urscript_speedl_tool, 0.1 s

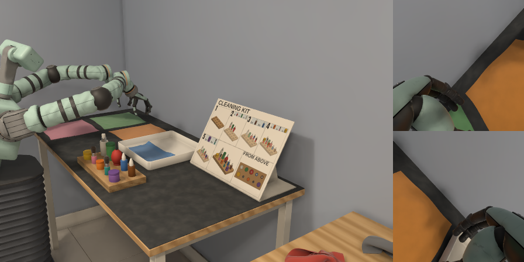R -266 518 1828, 0 100 0, 82 0 57, 41, tips 13 13 104, 18 67 105, 4 67 105. L -378 518 1990, 0 100 0, -82 0 -57, 41, tips 13 -13 104, 18 -67 105, 3 -67 105. Base. Camera 1461, 0 32 95, 100 0 0

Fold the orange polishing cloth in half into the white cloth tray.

speedl(in_tool([0.000, 0.055, 0.067, 0.00, 0.00, 0.00]), a=5) # right
rq_move(97) # right
set_thumb([0.000, 0.000, 0.000]) # right
set_index([0.000, 0.000, 0.000]) # right
set_middle([0.000, 0.000, 0.000]) # right
speedl(in_tool([0.002, -0.057, 0.064, 0.00, 0.00, 0.00]), a=5) # left
rq_move(95) # left
set_thumb([0.000, 0.000, 0.000]) # left
set_index([0.000, 0.000, 0.000]) # left
set_middle([0.000, 0.000, 0.000]) # left
set_base([0.000, 0.000, 0.00])
